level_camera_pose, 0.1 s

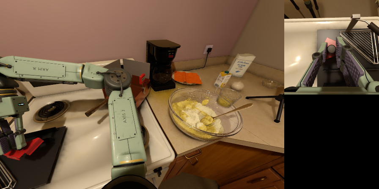R -404 313 144, 15 83 -54, -96 0 -27, 19. Base. Camera 1359, 0 62 79, 100 0 0
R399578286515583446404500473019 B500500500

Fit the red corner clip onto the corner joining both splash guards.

R400568288507582443401500488000
